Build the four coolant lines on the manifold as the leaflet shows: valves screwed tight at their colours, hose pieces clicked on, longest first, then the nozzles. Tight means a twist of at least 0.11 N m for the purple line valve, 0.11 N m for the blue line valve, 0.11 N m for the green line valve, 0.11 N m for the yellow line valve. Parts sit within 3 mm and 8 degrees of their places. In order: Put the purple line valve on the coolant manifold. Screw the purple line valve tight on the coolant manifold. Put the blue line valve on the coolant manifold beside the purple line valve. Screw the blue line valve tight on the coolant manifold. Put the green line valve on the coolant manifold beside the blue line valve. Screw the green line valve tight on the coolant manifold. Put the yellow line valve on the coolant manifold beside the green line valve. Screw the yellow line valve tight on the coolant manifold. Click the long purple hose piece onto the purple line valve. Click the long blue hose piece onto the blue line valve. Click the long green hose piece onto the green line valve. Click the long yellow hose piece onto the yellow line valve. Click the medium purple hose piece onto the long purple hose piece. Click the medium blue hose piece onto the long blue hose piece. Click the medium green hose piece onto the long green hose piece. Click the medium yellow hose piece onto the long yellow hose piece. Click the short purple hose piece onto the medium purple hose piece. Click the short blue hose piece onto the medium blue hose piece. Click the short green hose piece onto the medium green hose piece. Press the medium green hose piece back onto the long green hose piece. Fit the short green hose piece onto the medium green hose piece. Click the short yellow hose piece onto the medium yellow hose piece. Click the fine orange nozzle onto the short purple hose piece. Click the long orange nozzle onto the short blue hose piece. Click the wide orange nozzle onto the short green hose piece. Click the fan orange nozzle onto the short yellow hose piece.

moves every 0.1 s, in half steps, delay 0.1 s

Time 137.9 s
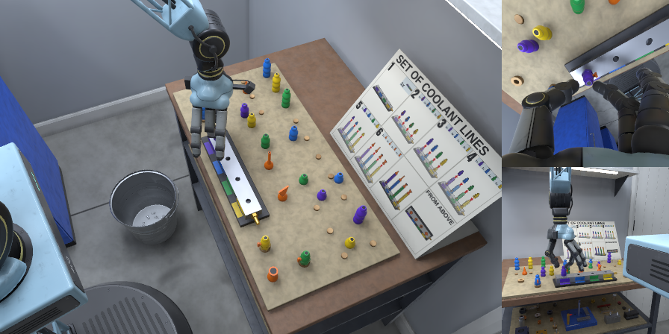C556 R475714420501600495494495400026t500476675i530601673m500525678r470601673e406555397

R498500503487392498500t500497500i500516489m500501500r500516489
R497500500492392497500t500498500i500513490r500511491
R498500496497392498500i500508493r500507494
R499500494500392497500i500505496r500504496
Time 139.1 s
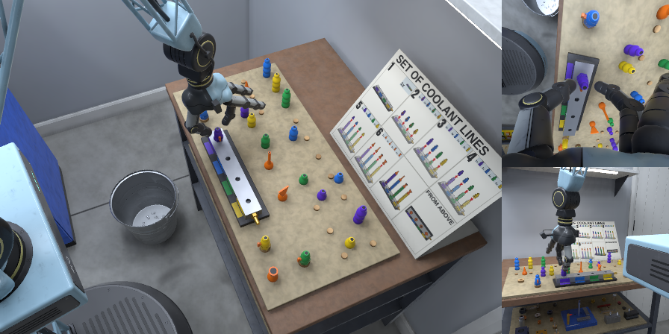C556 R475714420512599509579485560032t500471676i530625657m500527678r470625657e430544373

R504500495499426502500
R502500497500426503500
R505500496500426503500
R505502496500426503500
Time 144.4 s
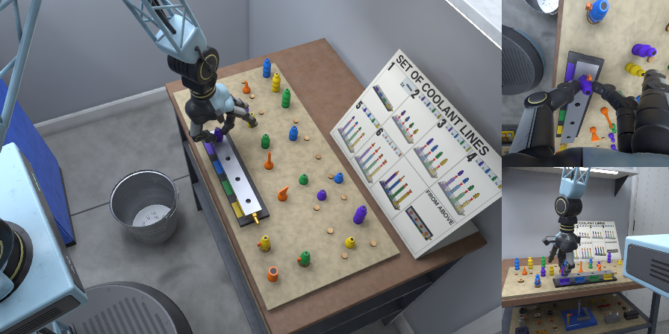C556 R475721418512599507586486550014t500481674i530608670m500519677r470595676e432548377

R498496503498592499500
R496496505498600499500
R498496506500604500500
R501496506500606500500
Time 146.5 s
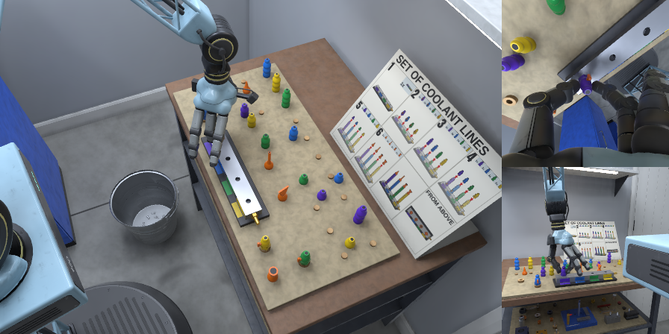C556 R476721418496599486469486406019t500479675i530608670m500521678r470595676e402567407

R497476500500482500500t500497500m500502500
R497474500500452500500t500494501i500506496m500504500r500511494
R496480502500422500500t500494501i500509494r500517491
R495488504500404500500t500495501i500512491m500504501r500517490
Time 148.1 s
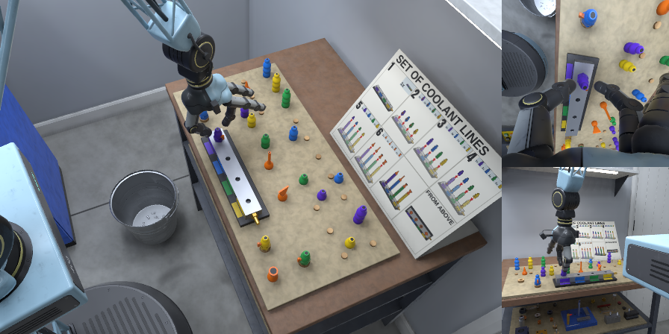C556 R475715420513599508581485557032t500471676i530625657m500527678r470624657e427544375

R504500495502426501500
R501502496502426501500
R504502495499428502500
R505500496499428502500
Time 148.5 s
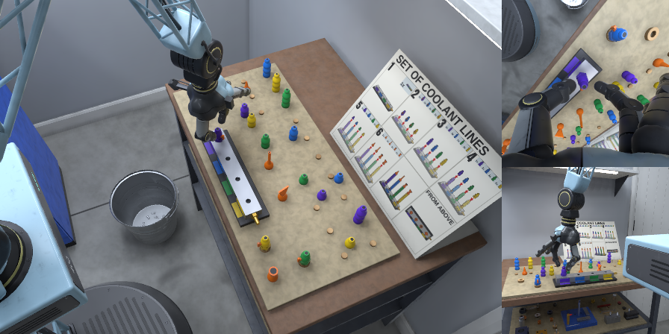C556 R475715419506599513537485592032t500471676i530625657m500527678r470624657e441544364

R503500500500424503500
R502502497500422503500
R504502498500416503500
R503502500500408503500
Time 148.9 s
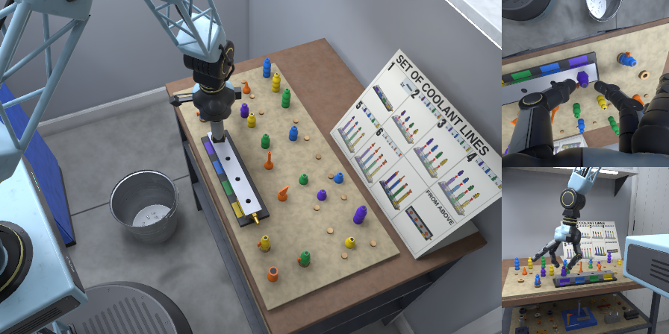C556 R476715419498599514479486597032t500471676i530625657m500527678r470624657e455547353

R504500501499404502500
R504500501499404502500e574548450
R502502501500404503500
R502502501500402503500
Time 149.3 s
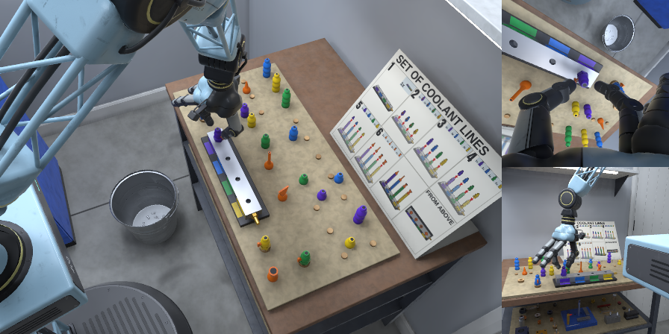C556 R476715419489599508419486557032t500471676i530625657m500527678r470624657e471555342

R500502503499402502500
R499502504499400502500
R499502502499402502500
R500514500499422502500
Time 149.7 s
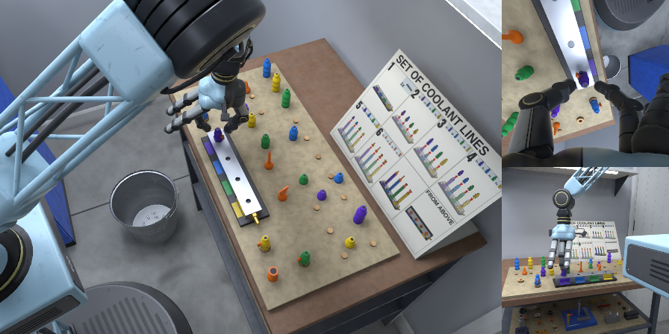C556 R476715420486599498402486486032t500471676i530625657m500527678r470624657e482566337

R498526503500446500500
R498528503500470500500
R500522500500488500500
R501512498
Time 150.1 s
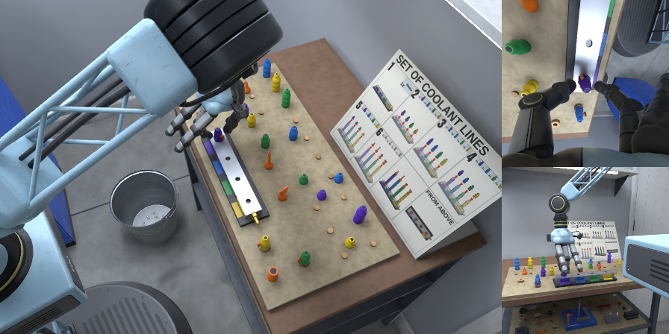C556 R476720420487599493414485452032t500471676i530625657m500527678r470624657e487574338

hold
R497500500
hold
R500500500t500501500m500498500
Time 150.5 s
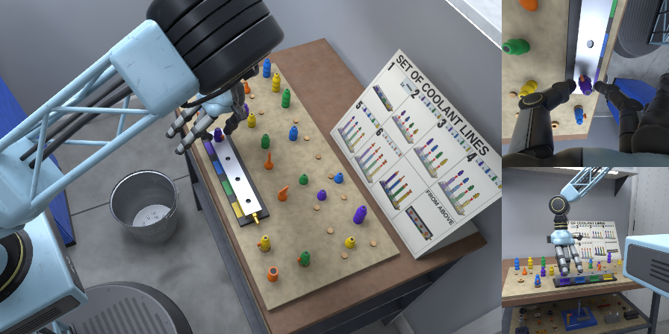C556 R476721420487599493414486451032t500471676i530625657m500527678r470624657e487575339

Rt500505500m500494500
Rt500508500m500491500
Rt500511500m500489500
Rt500507500m500494499
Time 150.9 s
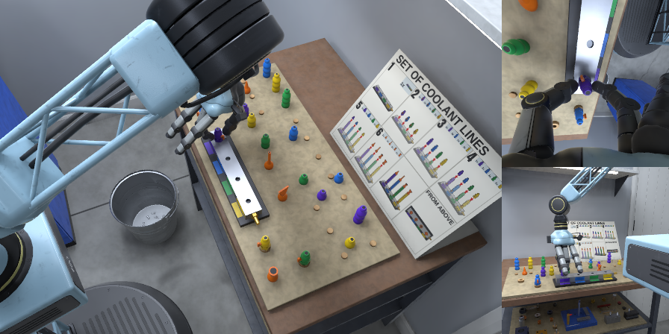C556 R476721420487599493414486452021t500476676i530625657m500521679r470624657e487575339

Rt500501500m500497499
Rt500509496i500497503m500483493r500498502
Rt500519491i500493506m500468484r500493506
R500500500500502500500t500526487i500493506m500458476
R501500498500522500500t500526487i500492506m500458476r500492506
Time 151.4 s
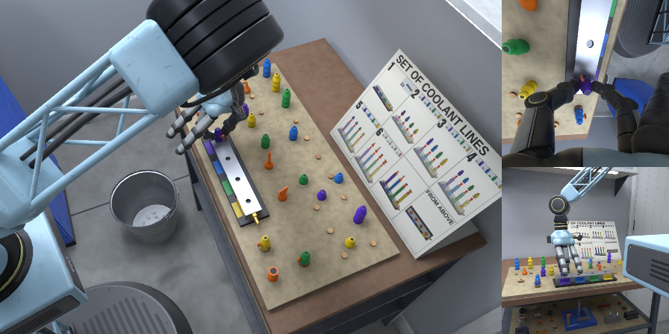C556 R476721420487599493414486452016t500479676i530622659m500519678r470622659e487575339

R501498498500546500500t500527487i500492506m500457475r500492506
R501498496500570500500i500492506r500492506
R501498496500590500500i500492505r500492505
R499498494498600499500i500492505r500492505
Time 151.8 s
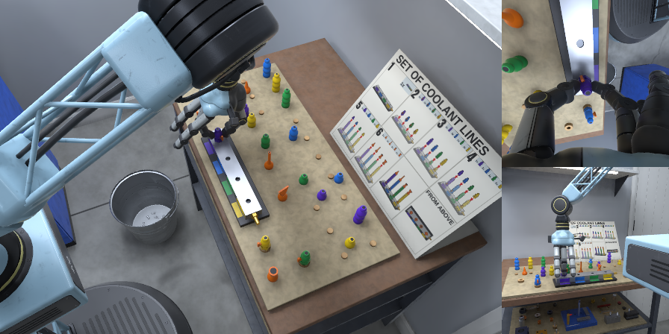C556 R476721420486599497403485482014t500480675i530612667m500518678r470612667e485571339

R499498494498600499500i500492505m500457475r500492505
R499498494501600498500i500492505r500492505
R498498493501602498500
R496498495500602500500
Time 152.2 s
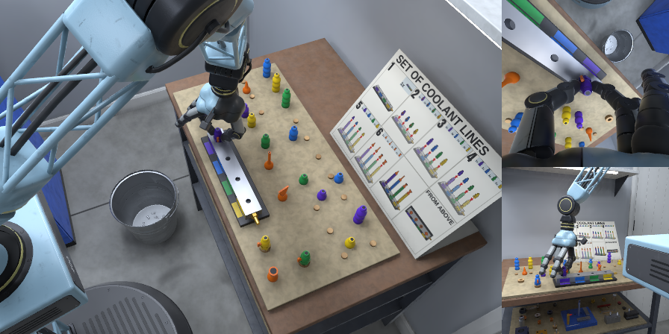C556 R476721419489599509422485561014t500480675i530601674m500518678r470601674e473559345

R496498495498600499500
R496498495498596499500
R495498496500590500500
R497498498500586500500
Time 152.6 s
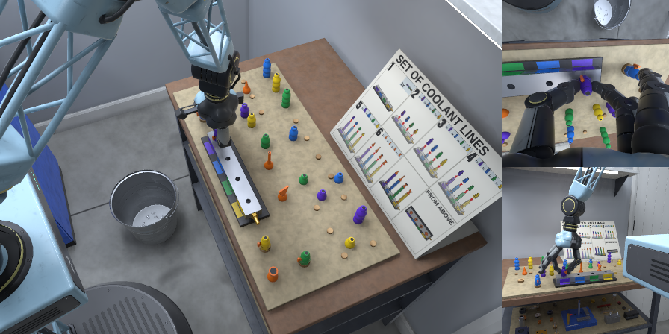C556 R476721419498599515485485598014t500480675i530599675m500518678r470599675e458551356

R497498498498582499500
R496498499498580499500
R496498499498578499500
R497498500498578499500
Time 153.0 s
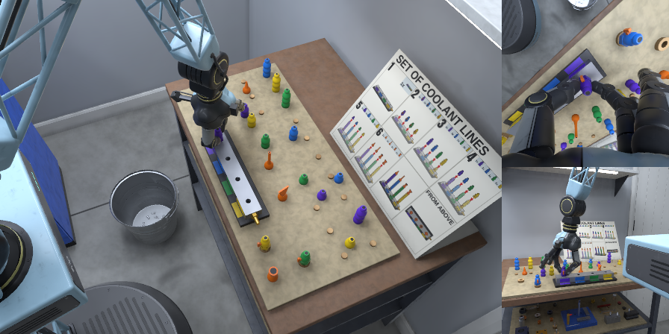C556 R476721418505599514539485591014t500480675i530599675m500518678r470599675e447548365

R497498500498578499500
R496498502498580499500
R496498502500582500500
R498498503500584500500
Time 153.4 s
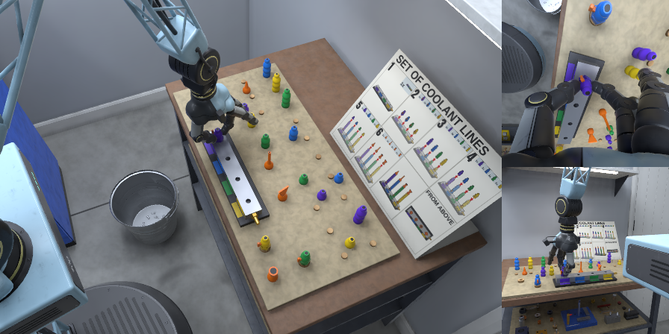C556 R475721418512599508584486553014t500480675i530599675m500518678r470599675e433548377

R498498503498590499500
R498498503498594499500
R499498504498598499500
R499498504500602500500
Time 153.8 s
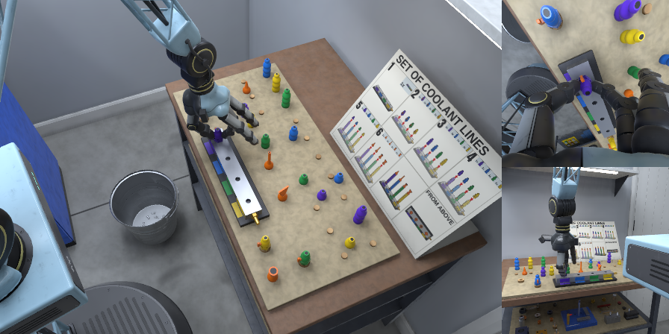C556 R475722418514599499598486488014t500480675i530599675m500518678r470599675e418551388

R500498503500604500500
R502498504499602502500
R502498504497586500500
R500496503498564499500
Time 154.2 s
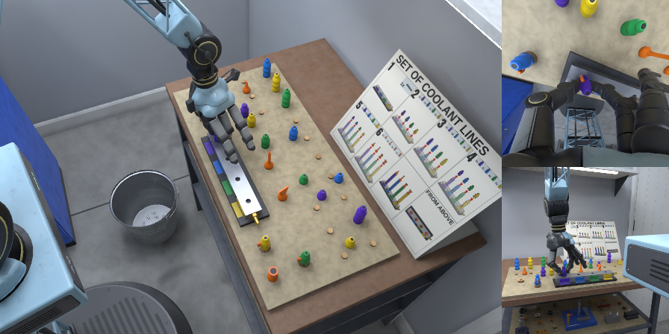C556 R476722418508599489561486422014t500480675i530599675m500518678r470599675e407559400

R502496501500534500500
R502498501500510500500
hold
hold
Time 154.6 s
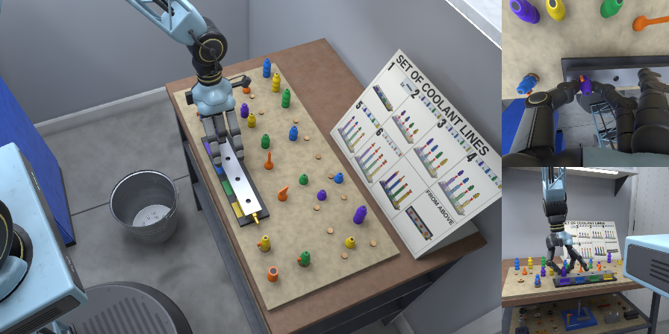C556 R476722418505599486534485407014t500480675i530599675m500518678r470599675e403563403

R500496500t500515494m500474489
R500494500t500501499m500497499
Rt500499500m500501500
R500492500502496501500
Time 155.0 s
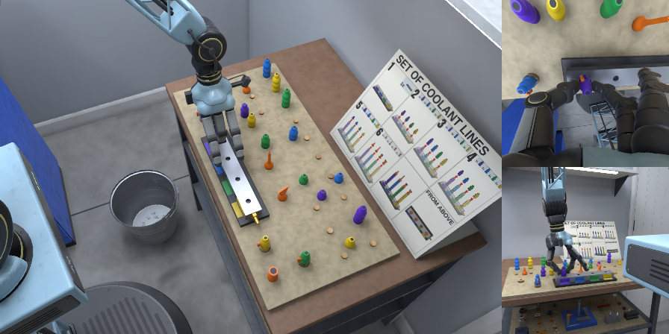C556 R476721418505599486534485407017t500479675i530599675m500520679r470599675e403563403

R500484500500484500500t500500499
R498476499500468500500t500499500m500499499
R497476500500436500500t500496500m500503499
R497480500500408500500t500493500i500512492m500507499r500512492
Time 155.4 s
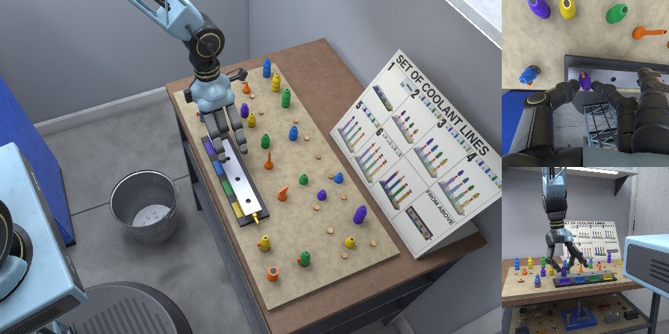C556 R476718419508599488551486415019t500478675i530599675m500521678r470599675e403559401

R497488500500396500500i500519488m500506500r500515491
R497494500501396498500t500496500i500519487r500516490
R498498499501398498500i500513490r500514490
R500498497500402500500r500507494
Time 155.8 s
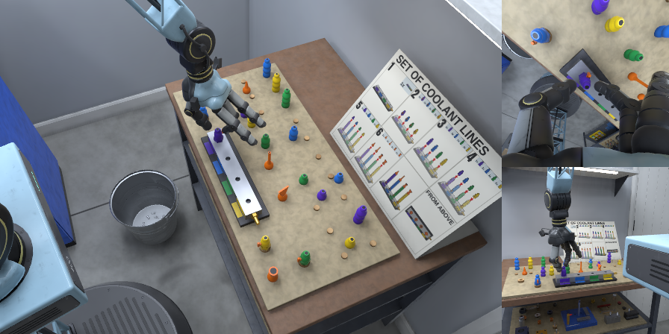C556 R475715420514599496596485476031t500472675i530618663m500527678r470616665e410550390

R501498496500410500500i500505496r500505496
R502498494502416501500i500505496r500505496
R502500494502420501500i500505496
R504500495500424500500r500504496
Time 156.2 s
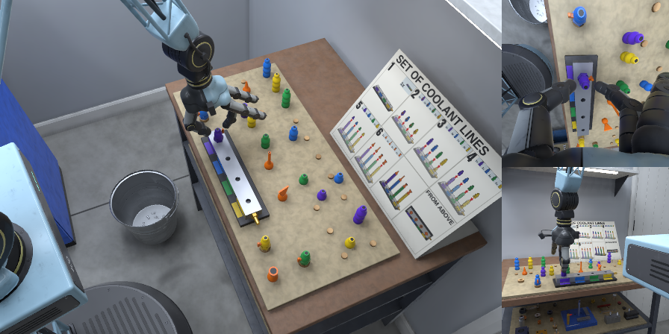C556 R475715419514599506589485542032t500471675i530622659m500527678r470622660e423545379

R502500497499426502500
R502500497500426503500
R504500495500426503500
R504500495500426503500
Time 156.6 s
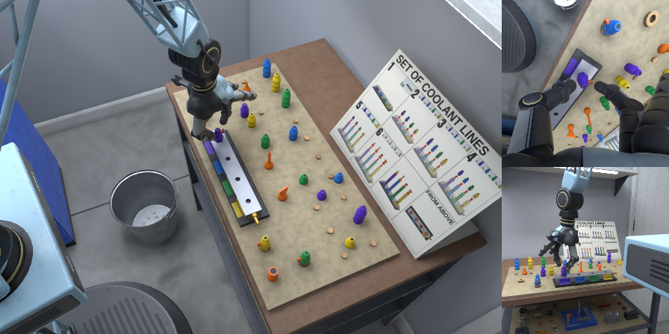C556 R475715419508599512551486585032t500471675i530625657m500527678r470624657e437544368

R503500500502424501500
R504502498502422501500
R502502497499418502500
R504500498499414502500
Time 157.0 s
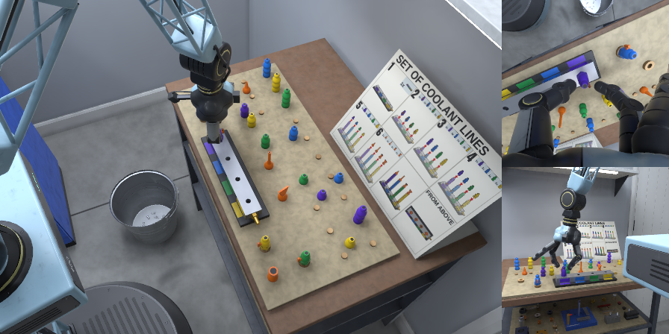C556 R475715419500599514495486599032t500471675i530625657m500527678r470624657e451546357

R504502501500408503500
R504504501500404503500
R503506500500402503500
R502514501500402503500
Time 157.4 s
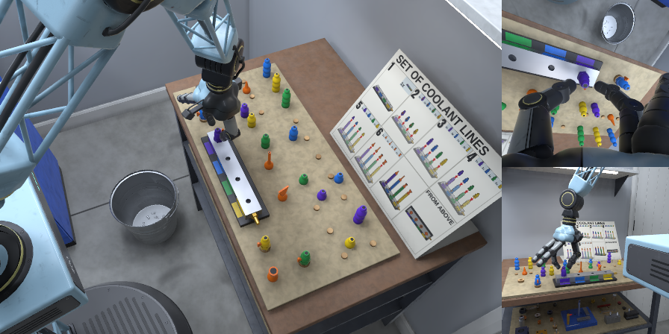C556 R476715419491599510431486571032t500471675i530625657m500527678r470624657e466552346

R502524501499404502500
R503526502499430502500
R500522503499464502500
R497514500500486500500
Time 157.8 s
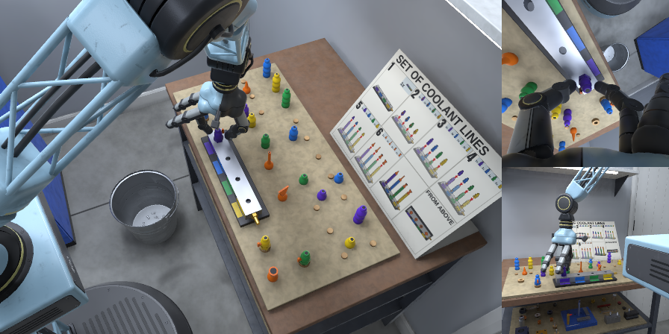C556 R477720419486599503403486519032t500471675i530625657m500527678r470624657e478563341

hold
hold
hold
R501500498t500501500m500498500
Rt500505500m500494500
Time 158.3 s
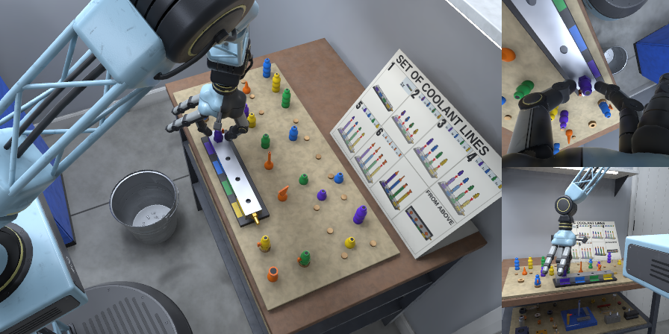C556 R476721419486599502402486515032t500471675i530625657m500527678r470624657e479565342

Rt500508500m500491500
Rt500511501m500489500
Rt500501500m500498499
Rt500505497i500497503m500487494r500496503
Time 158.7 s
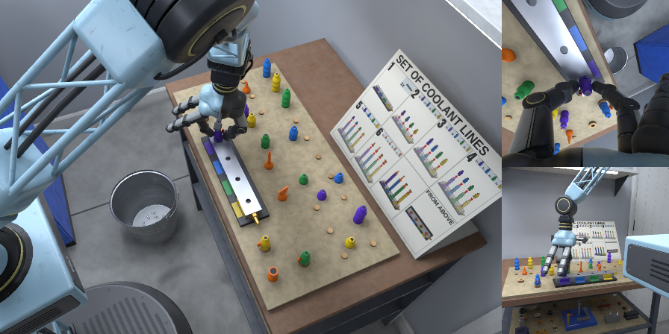C556 R476721419486599502402486516019t500478676i530625657m500520679r470624657e480565342

Rt500516492i500493506m500471485r500493506
Rt500525487i500493506m500460477r500492506
R500498500500506500500i500492506m500461478r500492506
R501498498500528500500t500525488i500492506m500460478r500492506
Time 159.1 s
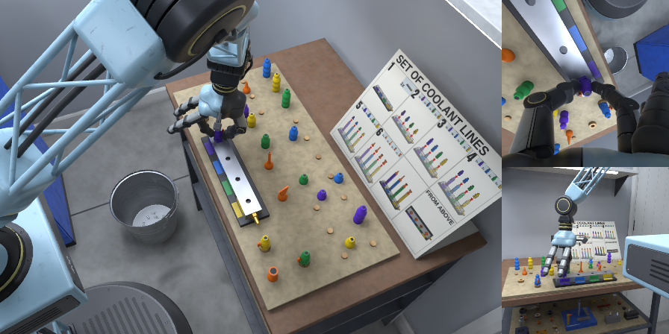C556 R476722419486599502402486516015t500480674i530619662m500518677r470618662e480565342

R501498498500552500500i500492506r500492505
R500498497501576498500i500492505r500492505
R501498496501594498500i500492505r500492505
R501498496500602500500i500493504r500492504
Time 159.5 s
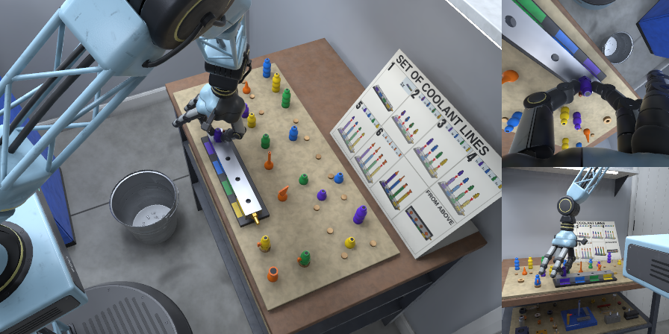C556 R476722419488599507414486550014t500480674i530610669m500518677r470608669e475561345

R500496497500602500500t500524489i500493504r500492504
R498496496498598499500i500494503r500493504
R498498496498594499500
R500496497501588498500i500496502r500495503
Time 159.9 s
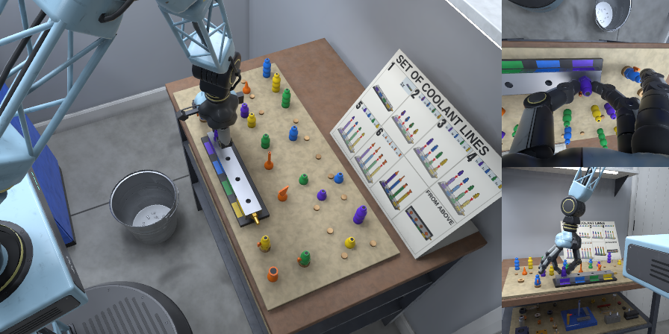C556 R476722419496599514473485595014t500480674i530601674m500518677r470599674e461552354

R500496497501584498500
R500496497498582499500i500497501
R498496499498580499500
R498496499498580499500i500498501
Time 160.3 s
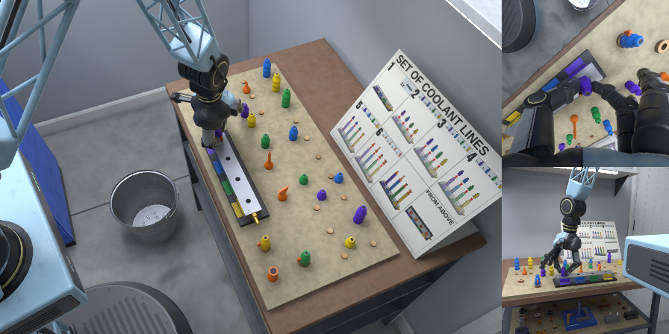C556 R475722419505599514537485592014t500480674i530597676m500518677r470595676e447548366

R498496499498580499500
R498496499498580499500
R498496499500582500500
R498496499500584500500
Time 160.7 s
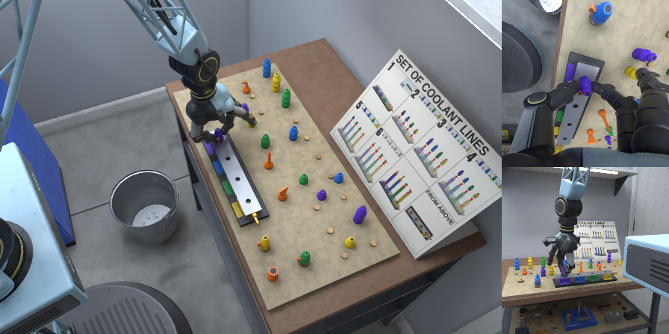C556 R475722418512599508583486554014t500480674i530595676m500518677r470595676e432548378

R500496500498586499500
R499496502498588499500
R499498502498588499500
R499498502500588500500
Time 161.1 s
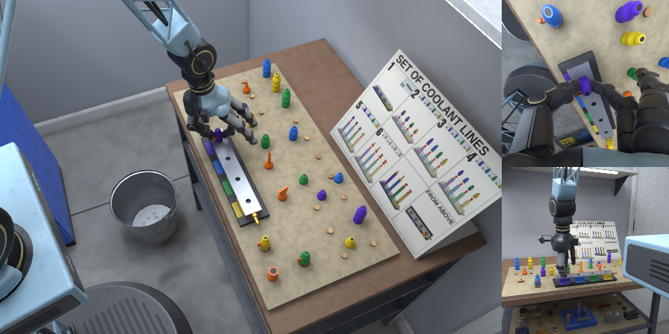C556 R476722418514599499599486491014t500480674i530595676m500518677r470595676e418552389

R499496502500584500500
R499496502498574499500
R499496502498558499500
R500496500500538500500
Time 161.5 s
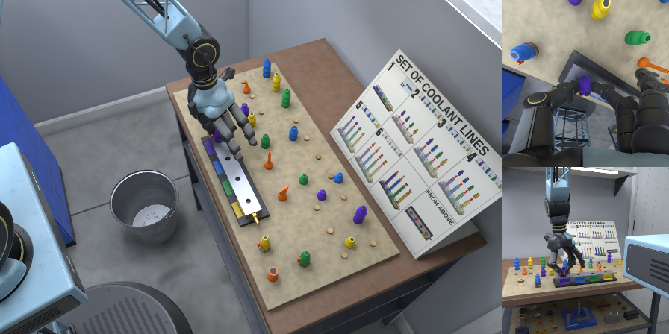C556 R476722418511599491575486435014t500480674i530595677m500518677r470595676e407558399

R503496502500518500500
hold
hold
R500498503t500519491m500469485
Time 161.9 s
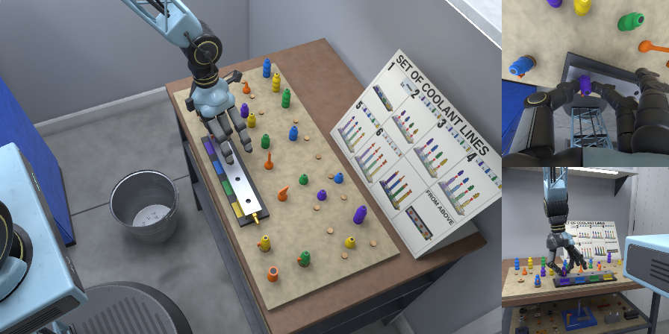C556 R476722418509599489562486423014t500480674i530595677m500518677r470595676e404560401

Rt500507497m500489496
Rt500499500m500500501
R502496501m500500499
R500486500t500499500m500500499
R500476500500496500500t500499500
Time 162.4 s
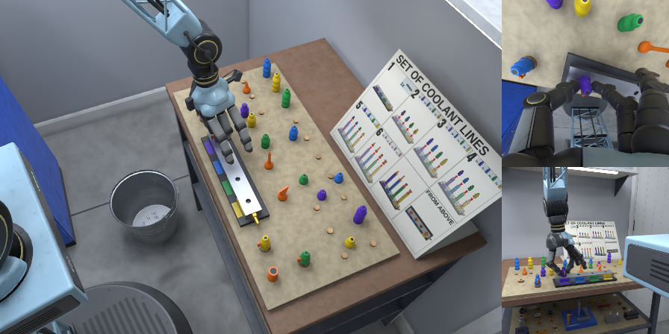C556 R476721418509599489562486423019t500478675i530595677m500520678r470595676e404560401

R496470505499478502500t500497500m500501500
R493472510499456504500t500495500i500510495m500505500r500510495
R491478516498436506500t500495501i500517491m500506501r500519490
R491486518498420506500i500517490m500504500r500523486
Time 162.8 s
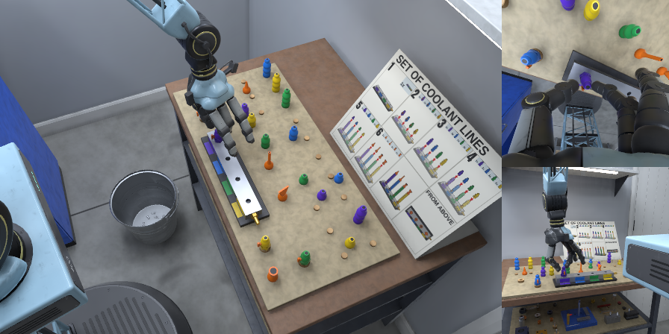C556 R475716420509599490574486435023t500476675i530597676m500522678r470596676e404555397

R490490520498412506500i500513491r500517487
R489492522498408506500t500498500i500509493m500501500r500510491
R489494522498408506500i500510492r500509492
R488496523498410506500t500499500i500508493r500507494
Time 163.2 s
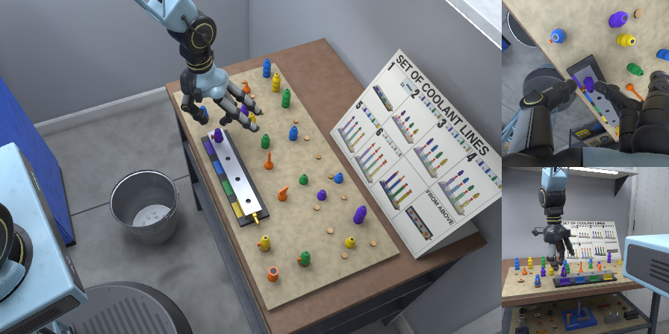C556 R473713424510599494599489494030t500472676i530616664m500526678r470617664e411550390

R489496522501410506500r500506494
R490496520501408506500r500505496
R492498521500408507500r500505496
R491500523498410506500i500501499
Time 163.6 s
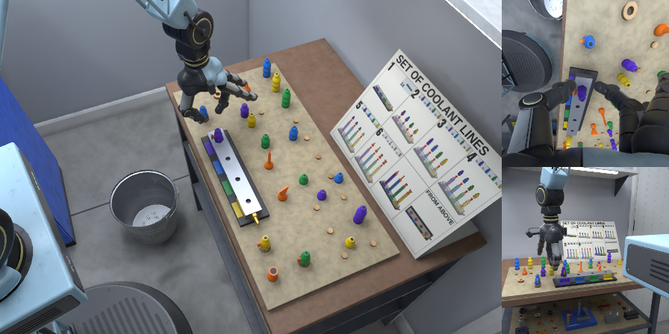C556 R470713430508600500580493560031t500471676i530624658m500526678r470621661e420547383

R491502523499410504500r500502498
R491502523501410506500
R491502523501408506500
R492504524501408506500
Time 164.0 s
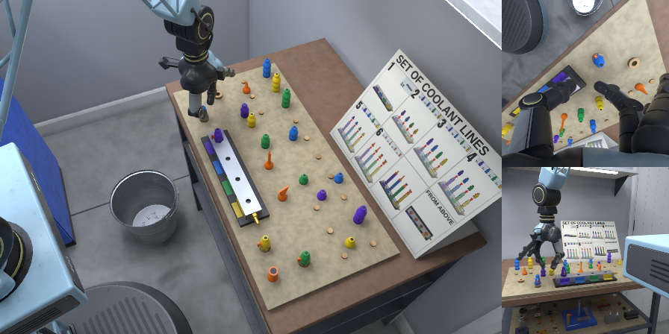C556 R468713435504600503522497597031t500471676i530625657m500526678r470624657e432548377

R492504524502410504500
R492506521502414504500
R492508521502422504500
R493508520502432504500e536520494
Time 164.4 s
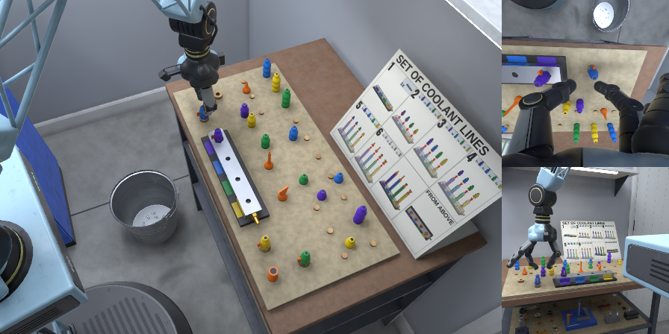C556 R466714440499600504455496589031t500471676i530625657m500526678r470624657e444551373

R494510515502444501500e528518499
R495510514502456501500e526518499
R497510508502470501500
R498510503502482501500
